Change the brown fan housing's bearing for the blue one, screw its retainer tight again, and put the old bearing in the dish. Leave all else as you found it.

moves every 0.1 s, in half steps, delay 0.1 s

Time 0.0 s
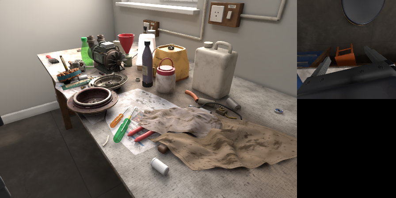C529 R437567305500600500424500564110e369459306

hold
B503502497
B512509490
B523517480
B534524471
R499500504 B542529464
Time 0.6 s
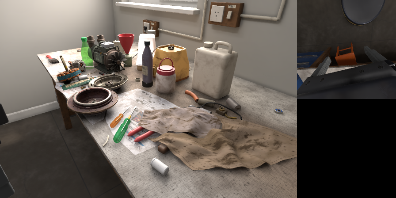C529 R438567310500600500427500569110e371459314

B547533459
B549534457
B547533458
B542530463
B535525469
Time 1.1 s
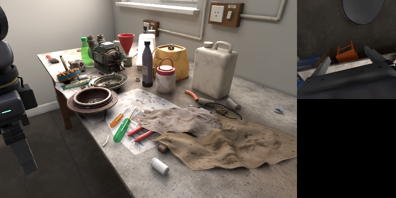C529 R443567323500600500439500579110e377459337

B526518477
B515511487
hold
hold
hold
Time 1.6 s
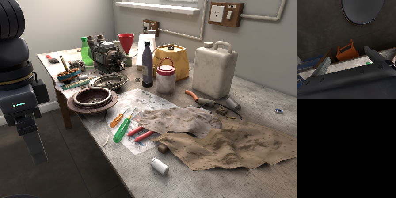C529 R445567326500600500442500582110e379459343

hold
hold
hold
R506506520500516500496
R513514543500536500490
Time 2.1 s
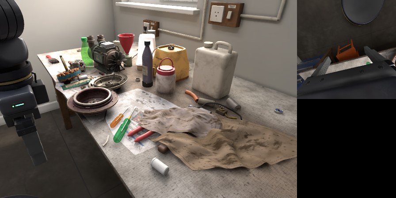C529 R446568327500600500446500584107e380459344

R518522561500552500500
R522528572500564500493
R524530582500570500500
R524530586500574500493
R524528586501576498500
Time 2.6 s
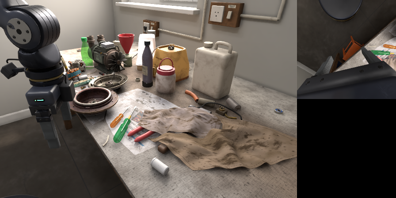C529 R452575347499600499503501600086e387462351

R525530584501576498493
R526532585501576498500
R527532588500576500493
R527532590502578501500
R527532590503578499493
